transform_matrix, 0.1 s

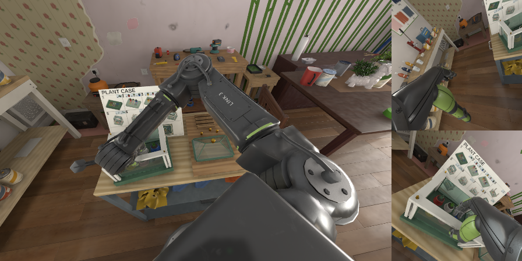R 450 -30 157, 6 -3 -100, 93 -37 7, 33, tips 14 23 124, 23 70 125, 7 71 125, -10 43 57, -22 41 52. L 279 426 344, 0 0 -100, -100 0 0, 96, tips 15 12 123, 21 -106 124, 4 -106 125, -13 -107 122, -28 -104 102. Base. Head -39 48. Camera 83 -47 626, 53 -42 -74, -63 -78 0
right matrix: 0.370 0.927 0.063 0.450 0.929 -0.369 -0.033 -0.030 -0.007 0.071 -0.997 0.157; gripper: 0.033; thumb: 0.014 0.023 0.124; index: 0.023 0.070 0.125; middle: 0.007 0.071 0.125; ring: -0.010 0.043 0.057; little: -0.022 0.041 0.052
left matrix: 0.000 -1.000 -0.001 0.279 -1.000 0.000 -0.002 0.426 0.002 0.001 -1.000 0.344; gripper: 0.096; thumb: 0.015 0.012 0.123; index: 0.021 -0.106 0.124; middle: 0.004 -0.106 0.125; ring: -0.013 -0.107 0.122; little: -0.028 -0.104 0.102
base: 0.000 0.000 0.000
head: -0.676 0.831

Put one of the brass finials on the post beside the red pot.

right matrix: 0.370 0.927 0.064 0.450 0.929 -0.369 -0.033 -0.030 -0.007 0.071 -0.997 0.158; gripper: 0.036; thumb: 0.015 0.021 0.124; index: 0.023 0.072 0.125; middle: 0.007 0.073 0.125; ring: -0.010 0.041 0.064; little: -0.021 0.040 0.056
left matrix: 0.000 -1.000 -0.001 0.279 -1.000 0.000 -0.001 0.426 0.001 0.001 -1.000 0.344
